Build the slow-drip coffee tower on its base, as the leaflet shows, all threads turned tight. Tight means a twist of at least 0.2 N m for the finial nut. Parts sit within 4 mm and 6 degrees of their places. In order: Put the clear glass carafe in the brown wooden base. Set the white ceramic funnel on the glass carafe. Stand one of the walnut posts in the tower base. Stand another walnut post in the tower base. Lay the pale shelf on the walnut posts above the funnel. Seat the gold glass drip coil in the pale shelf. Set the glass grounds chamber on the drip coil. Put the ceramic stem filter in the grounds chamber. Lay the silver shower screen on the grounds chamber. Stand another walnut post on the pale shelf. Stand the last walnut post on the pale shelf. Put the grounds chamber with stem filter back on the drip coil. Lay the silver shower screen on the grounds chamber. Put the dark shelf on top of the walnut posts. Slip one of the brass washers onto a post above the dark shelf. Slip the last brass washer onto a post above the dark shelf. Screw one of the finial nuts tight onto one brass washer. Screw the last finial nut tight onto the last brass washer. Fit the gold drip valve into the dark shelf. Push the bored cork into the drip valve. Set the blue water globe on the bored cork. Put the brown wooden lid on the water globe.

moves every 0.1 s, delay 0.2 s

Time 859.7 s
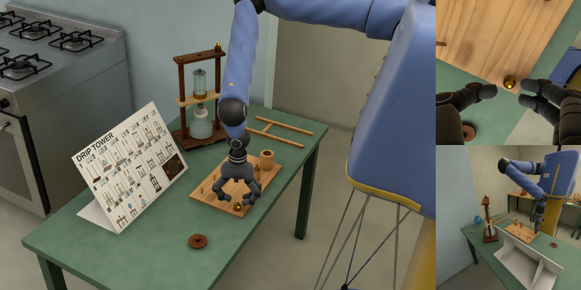C534 R522769559500600500599500488035t500470658i515528660m485528660e534618645

R500515499e500513500
R500511499
R501506499
hold
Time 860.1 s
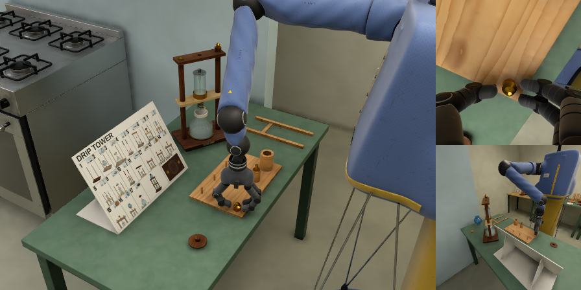C534 R522775560500600500599500488035t500470658i515528660m485528660e534623644

hold
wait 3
R500500499
hold
hold
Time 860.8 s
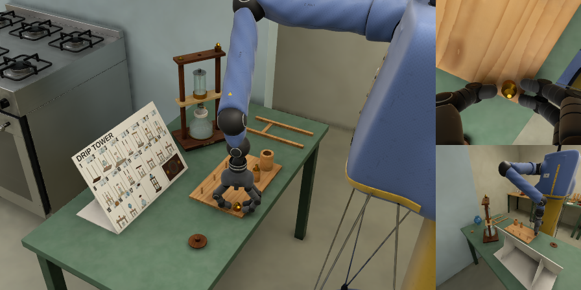C534 R522776559500600500599500488035t500470658i515528660m485528660e534624644

hold
R500500499
R500502499
R501503499
R501503499
R500504499
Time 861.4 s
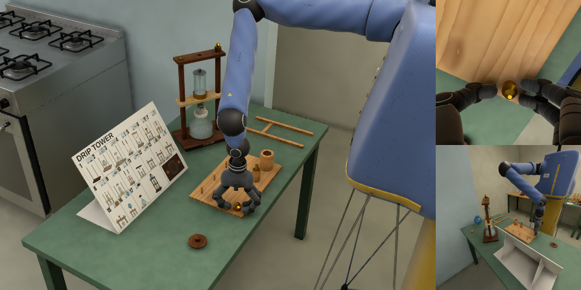C534 R522777559500600500599500488035t500470658i515528660m485528660e534625644

R500499499
Rt500500501
hold
hold
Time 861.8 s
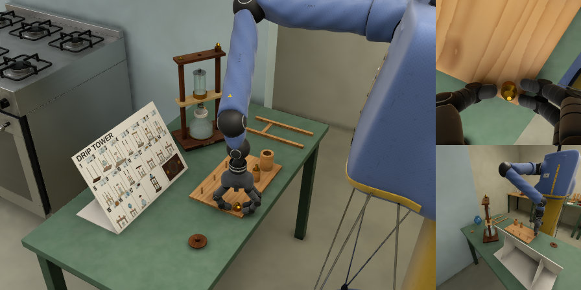C534 R522778559500600500599500488035t500470658i515528660m485528660e534626644

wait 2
R500499499t500505500i500495500m500495500
hold
R500500499m500495500
Rt500503500i500495500m500495500
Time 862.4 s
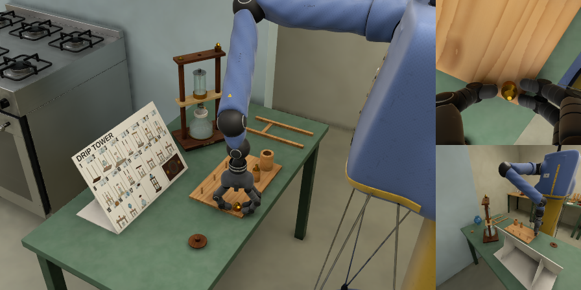C534 R522778559500600500599500488031t500473659i515526660m485526660e534626644

Ri500495500m500495500
Rt500502500m500495500
Rt500503500i500495500m500495500
Rt500504500i500495500m500495500
